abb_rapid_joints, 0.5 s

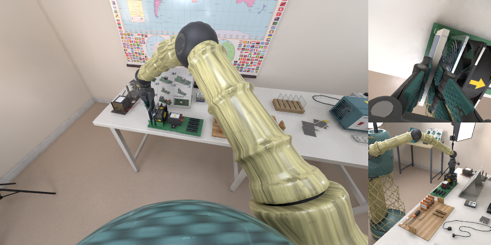R joints 115 -16 26 62 -21 -55 55, 867 187 129, 1 0 -100, -28 -96 0, 7. Torso joints 801. Camera 131 -4 731, 70 -4 -72, -5 -100 0
MoveAbsJ [114.9,-16.5,26.2,61.7,-21.4,-54.7,54.7], vmax, fine, tool0;
g_MoveTo 7.1;
Set_torso [800.7];

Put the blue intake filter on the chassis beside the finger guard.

MoveAbsJ [114.2,-16.6,25.9,61.4,-21.5,-54.3,54.6], vmax, fine, tool0;
g_MoveTo 0.0;
